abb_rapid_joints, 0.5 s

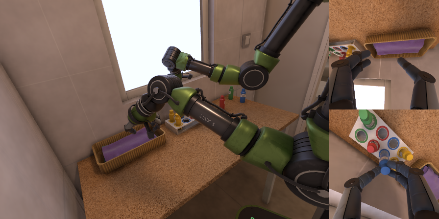R joints -11 21 91 -40 -102 -110, 596 -186 170, 0 1 -100, -33 94 1, 11, tips 0 -14 144, 12 15 146, -12 14 146. L joints -5 -5 120 -17 -66 -113, 558 160 192, 44 -38 -82, 65 76 0, 60, tips 0 39 146, 12 -38 147, -12 -38 147. Torso joints 700. Base. Camera 189 519 517, 52 -72 -45, -84 -53 -13
T_ROB_R: MoveAbsJ [-11.3,20.6,91.2,-39.8,-101.6,-109.6], vmax, fine, tool0;
T_ROB_R: g_MoveTo 11.2;
T_ROB_R: Set_thumb [0.0,-14.2,144.2];
T_ROB_R: Set_index [11.5,14.5,146.0];
T_ROB_R: Set_middle [-11.5,13.8,145.8];
T_ROB_L: MoveAbsJ [-5.3,-4.7,119.7,-17.0,-66.4,-112.5], vmax, fine, tool0;
T_ROB_L: g_MoveTo 60.0;
T_ROB_L: Set_thumb [0.0,39.2,145.8];
T_ROB_L: Set_index [11.5,-37.9,146.8];
T_ROB_L: Set_middle [-11.5,-38.0,146.5];
Set_torso [699.5];
Set_base [0.0,0.0,0.0];

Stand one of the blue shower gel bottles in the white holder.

T_ROB_R: MoveAbsJ [-11.4,19.5,87.9,-39.2,-98.2,-106.6], vmax, fine, tool0;
T_ROB_R: g_MoveTo 0.0;
T_ROB_R: Set_thumb [0.0,-5.4,140.8];
T_ROB_R: Set_index [11.5,4.5,142.0];
T_ROB_R: Set_middle [-11.5,5.9,142.8];
T_ROB_L: g_MoveTo 60.2;
T_ROB_L: Set_thumb [0.0,39.4,145.8];
T_ROB_L: Set_index [11.5,-38.3,146.8];
T_ROB_L: Set_middle [-11.5,-37.5,146.5];
